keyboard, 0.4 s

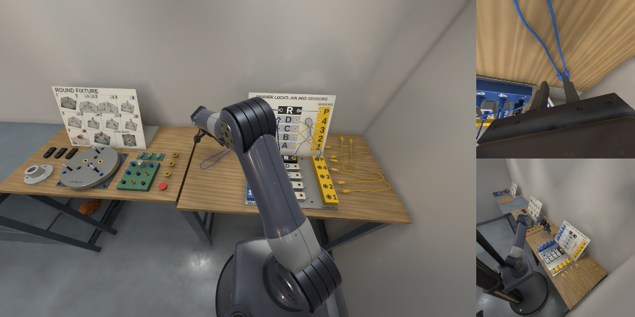R -59 586 570, 34 90 26, -61 1 79, 30. Base. Camera 662, 0 78 63, 100 0 0

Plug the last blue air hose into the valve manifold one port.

> d6 f24 w6 q3 x17
